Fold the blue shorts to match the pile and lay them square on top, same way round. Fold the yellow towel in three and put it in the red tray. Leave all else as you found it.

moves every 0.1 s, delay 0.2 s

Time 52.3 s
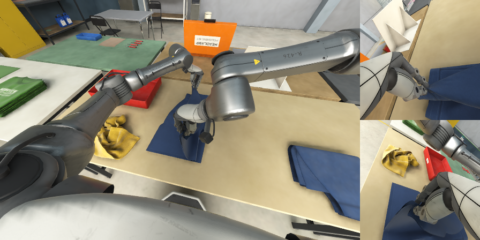C552 R503596312500600500422500562000t518544633i523561636m506559635r489554631e606524308 L523617412500600500407500464000t517457635i527446636m502446636r489451630e435575345 E513552

R506488498t503527487 L505488497t504466483
R512477497t503527487 L510478496t504466484
R516473495t503527487 L515473495t504466484
R518474495t503527487 L517474495t504466483
R519477495t503527487 L517478495t504466483
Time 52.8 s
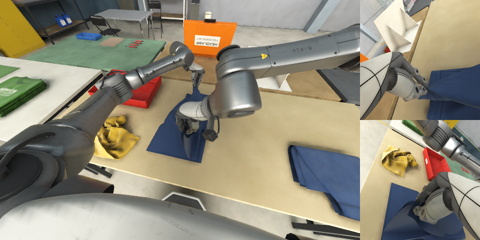C552 R506590312500600500422500563000t518544633i523561636m506559635r489554631e611519303 L526612411501600500407500464000t517457635i527446636m502446636r489451630e437572346 E513552

R519480496t503527487 L517481495t504466483
R519485495t503527487 L519485495t504466484
R519488495t503527487 L519488495t504466484
R520492495t503527487 L520492495t504466483
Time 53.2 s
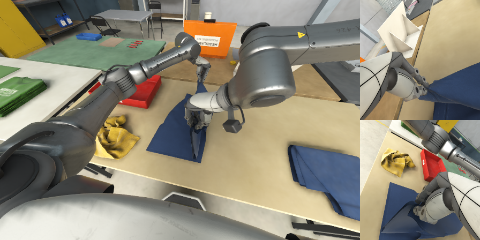C552 R514582310500600500422500563000t518544633i523561636m506559635r489554631e620515294 L533604410500600500407500464000t517457635i527446636m502446636r489451630e443568348 E513552

R520496494t503527487 L521495494t504466483
R521499494t503527487e521503477 L522498494t504466483
R522499494t503527487e521503475 L524498493t504466483
R524499494t503527487e522504472 L525499493t504466484
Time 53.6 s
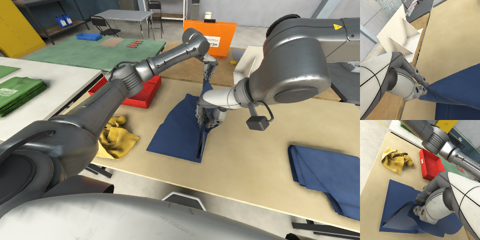C552 R522579309500600500422500562000t518544633i523561636m506559635r489554631e628515285 L542601408500600500407500464000t517457635i527446636m502446636r489451630e450566348 E513552

R523499493t503527487 L524499493t504466484
R514500495t503527487 L515499495t504466483
R504499498t503527487 L505498498t504466483
Rt503527487 Lt504466483
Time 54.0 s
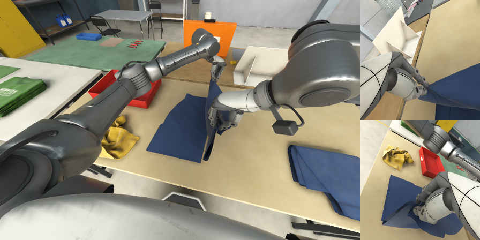C552 R532579307500600500422500563000t518544633i523561636m506559635r489554631e636516274 L552601406500600500407500464000t517457635i527446636m502446636r489451630e458565347 E513552

R497499500t503527487 Lt504466484
Rt503527487 Lt504466484
Rt503527487 L499499498t504466483
Rt503527487 Lt504466483
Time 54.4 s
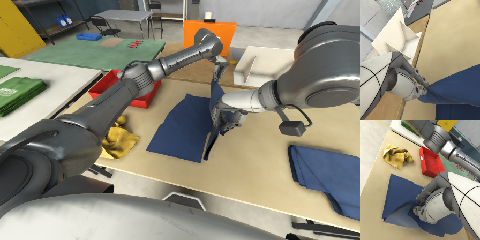C552 R533579307500600500422500562000t518544633i523561636m506559635r489554631e636516274 L552601406500600500407500464000t517457635i527446636m502446636r489451630e458565347 E513552

Rt503527487 Lt504466483
Rt503527487 Lt504466483
Rt503527487 Lt504466484
Rt503527487 Lt504466484
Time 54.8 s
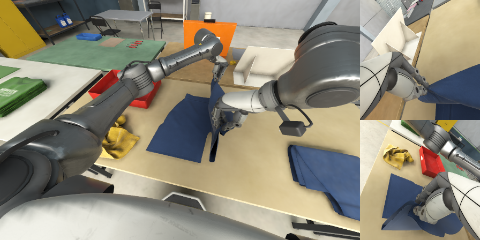C552 R533579306500600500422500562000t518544633i523561636m506559635r489554631e636516274 L552601406500600500407500464000t517457635i527446636m502446636r489451630e458565347 E513552

Rt503527487 Lt504466483
Rt503527487 Lt504466483
Rt503527487 Lt504466483
Rt503527487 Lt504466484
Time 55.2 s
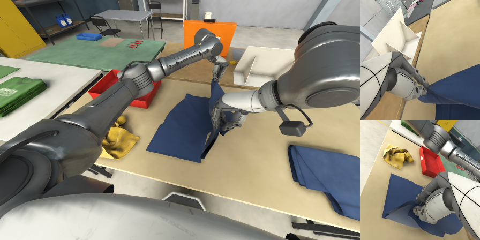C552 R533579306500600500422500563000t518544633i523561636m506559635r489554631e636516274 L552601406500600500407500464000t517457635i527446636m502446636r489451630e458565347 E513552

Rt503527487 Lt504466484
Rt503527487 Lt504466483
R494503500500500499500t503527487 L497500499t504466483
R487509501500500498500t503527487 L493504500500500499500t504466483
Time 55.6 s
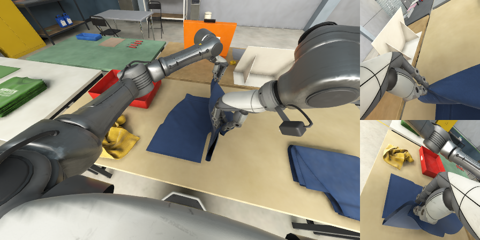C552 R533579306500600500422500562000t518544633i523561636m506559635r489554631e636516274 L552601406500600500407500464000t517457635i527446636m502446636r489451630e458565347 E513552

R482513503499500497500t503527487 L489507501500500498500t504466484
R479515504499500496500t503527487 L487508502500500498500t504466484
R480515503500500496500t503527487 L488507502500500498500t504466483
R481515502500501496500t503527487 L488507501499500498500t504466483
